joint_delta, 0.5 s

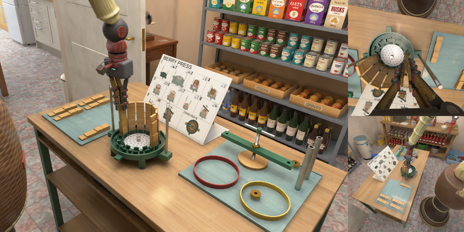R joints -17 25 27 102 2 23 -19, 540 165 195, 4 3 -100, -57 82 0, 7. Torso joints 393. Base. Camera 314 -773 678, 37 79 -48, 91 -40 4

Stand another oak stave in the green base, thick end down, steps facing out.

R495524492476484530519512
